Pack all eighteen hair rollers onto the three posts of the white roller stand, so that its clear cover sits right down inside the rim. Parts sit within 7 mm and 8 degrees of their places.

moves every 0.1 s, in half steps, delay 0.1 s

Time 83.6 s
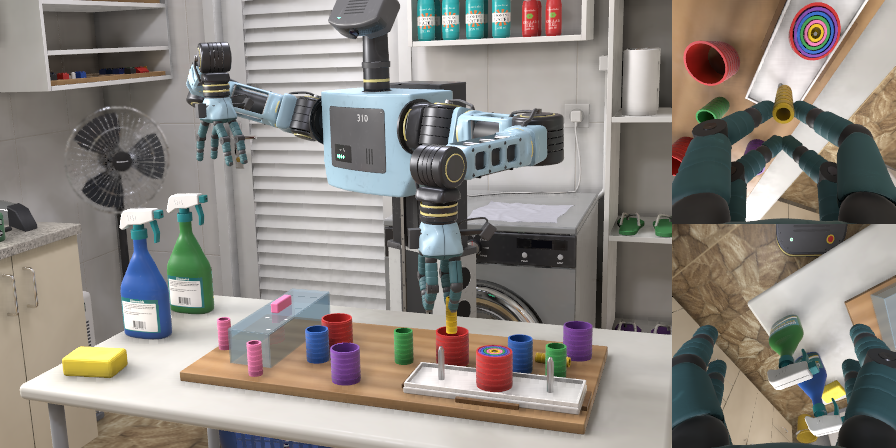C512 R434564730500600500561500421112t519434631i519566631m481566631r481434631e419531802 L542607580499600500509500400012t519514630i519485631m481493630r481504631e591549637

L641500447499510498500
L639504448499510498500
L626508455499512498500
L609514460497512499500
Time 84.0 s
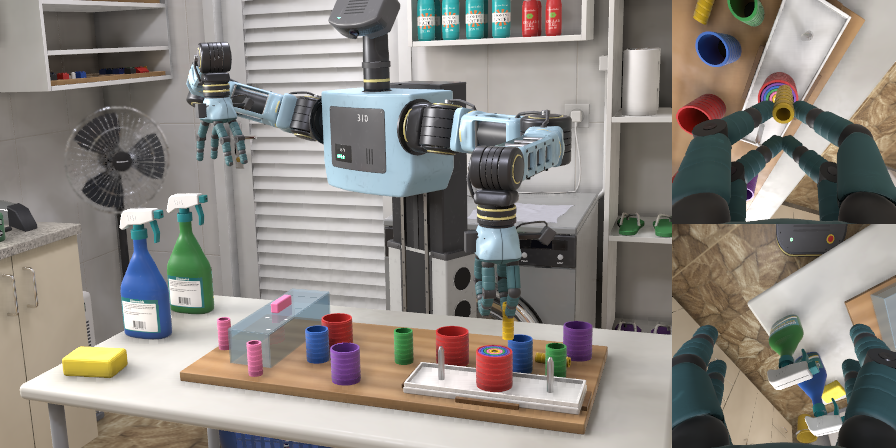C512 R434564730500600500561500421112t519434631i519566631m481566631r481434631e419531802 L563607571500600501503501400012t519514630i519485631m481493630r481504631e595550640

L579518473497510499500
L552518484497508499500
L527514493
hold
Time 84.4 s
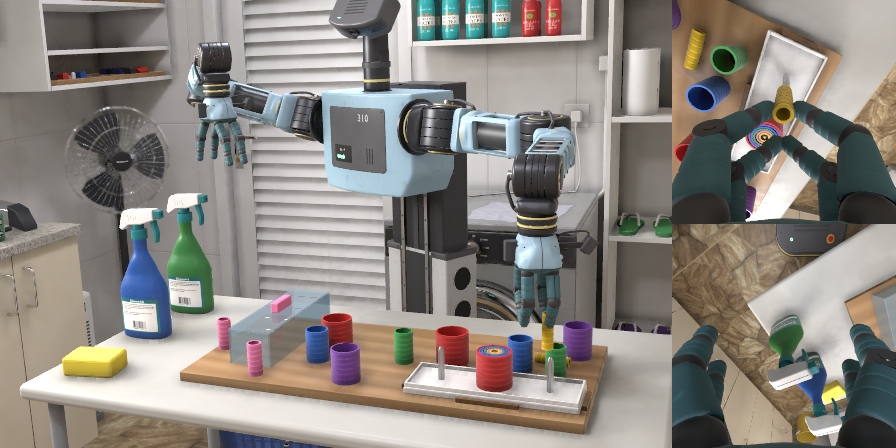C512 R434564730500600500561500421112t519434631i519566631m481566631r481434631e419531802 L575610566500600501498501400012t519514630i519485631m481493630r481504631e595550640

hold
hold
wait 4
L496498506
hold
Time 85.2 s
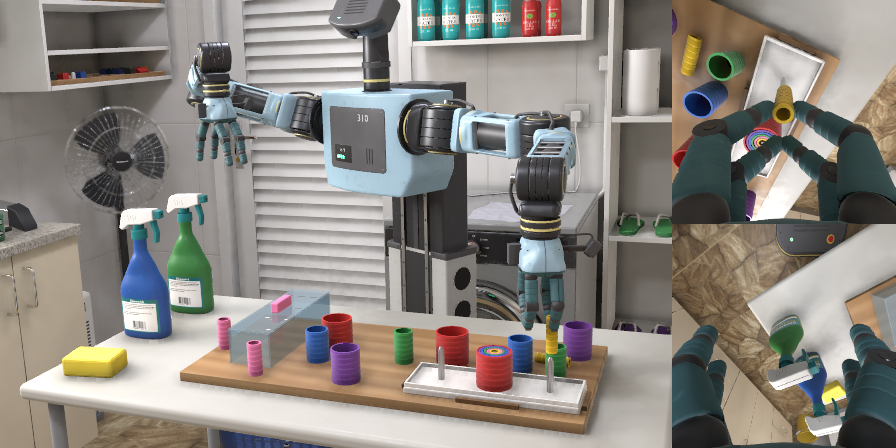C512 R434564730500600500561500421112t519434631i519566631m481566631r481434631e419531802 L576611565500600500497500400012t519514630i519485631m481493630r481504631e595550640

hold
hold
hold
L500502500502500499500
L500508500504500499500
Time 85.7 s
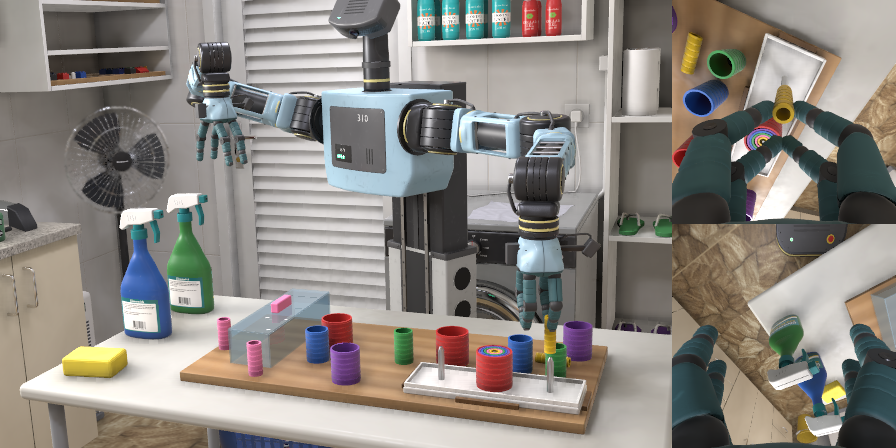C512 R434564730500600500561500421112t519434631i519566631m481566631r481434631e419531802 L575611566500600500497500400012t519514630i519485631m481493630r481504631e595550640

L500518500
L498526501
L501538502
L501550504
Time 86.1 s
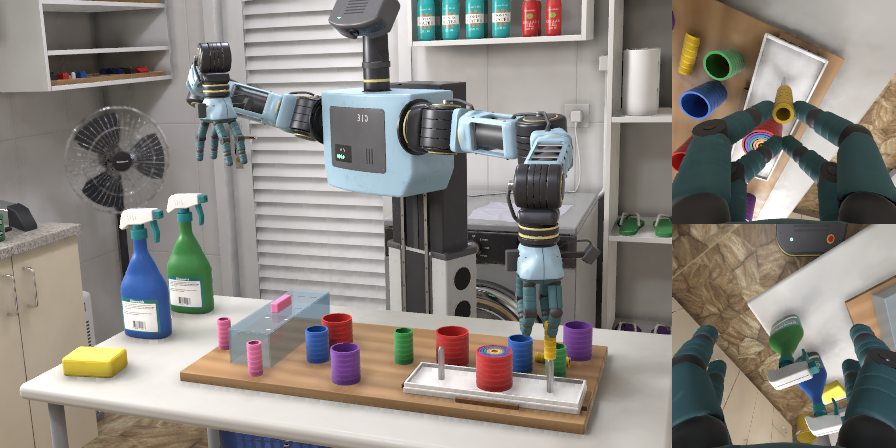C512 R434564730500600500561500421112t519434631i519566631m481566631r481434631e419531802 L575614565501600502497502400012t519514630i519485631m481493630r481504631e593550639

L501560504
L501564504t500490497i500518493
L501554502
L501540502
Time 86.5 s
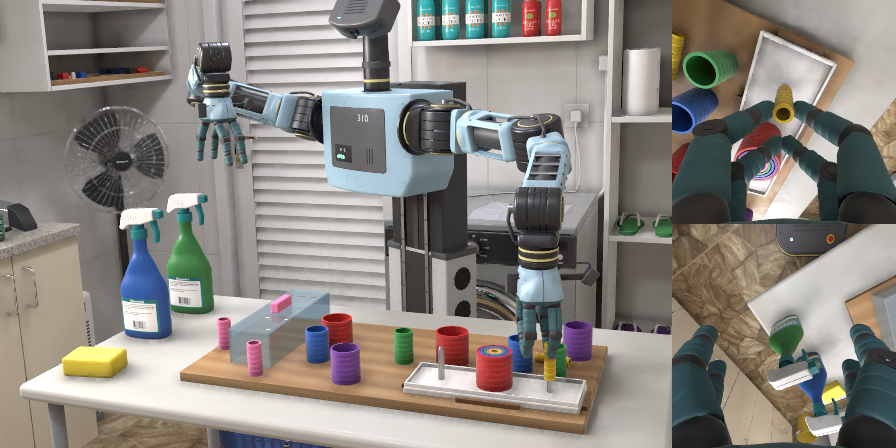C512 R434564730500600500561500421112t519434631i519566631m481566631r481434631e419531802 L575623565501600502497502400012t519514631i519486631m481493630r481504631e592551638

L501522502
L499510504
hold
hold
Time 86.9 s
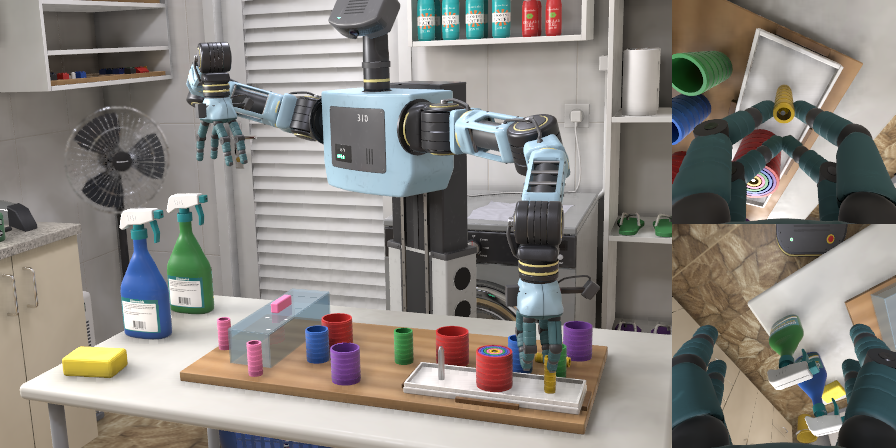C512 R434564730500600500561500421112t519434631i519566631m481566631r481434631e419531802 L575627565501600502497502400012t519514631i519486631m481493630r481504631e590552637

hold
L501498502t500492497i500513495m500511495r500488494
L501494502t500497499i500505498m500504498r500496498
L501486502t500501500i500499500m500499500r500501500
L501472502t500503500i500497500m500497500r500503500
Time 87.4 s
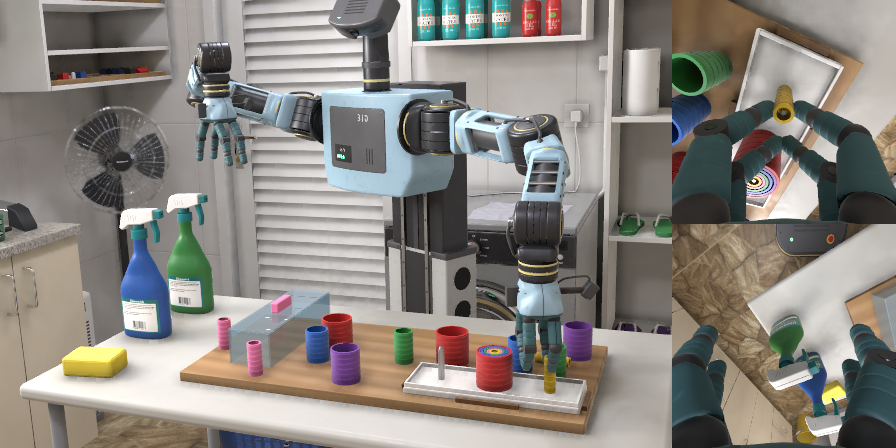C512 R434564730500600500561500421112t519434631i519566631m481566631r481434631e419531802 L575627565501600502497502400013t519514631i519485631m481493631r481504631e590552637

L501452504t500505500i500495500m500495500r500505500
L494436506t500510500i500491500m500488500r500515500
L467436514500504500500t500506500i500494500
L432446523500508500500t500502500i500498500r500511500
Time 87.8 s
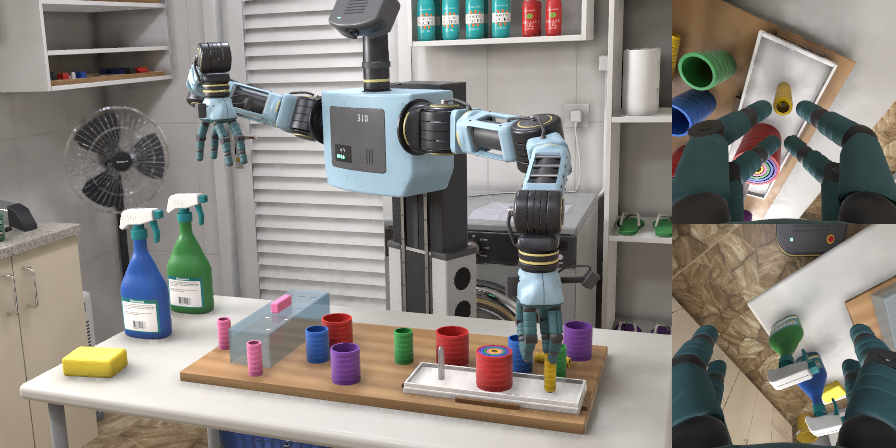C512 R434564730500600500561500421112t519434631i519566631m481566631r481434631e419531802 L575622565501600502497502400023t519520631i519480632m481487631r481510631e592551638

L397464533500510500500m500496500
L375480541500510500500m500498500
L361490546501510502500
L356496548501512502500r500501500
